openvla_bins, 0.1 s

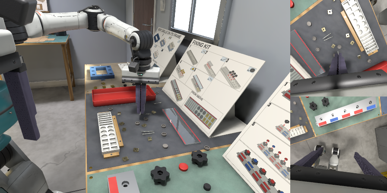R -203 91 254, -3 90 44, -16 43 -89, 128. L -17 50 724, -2 90 44, -99 -7 10, 2. Base. Camera 412, 3 -90 -44

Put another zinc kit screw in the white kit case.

128 128 128 128 128 128 255 110 129 127 127 165 146 1 128 128 128
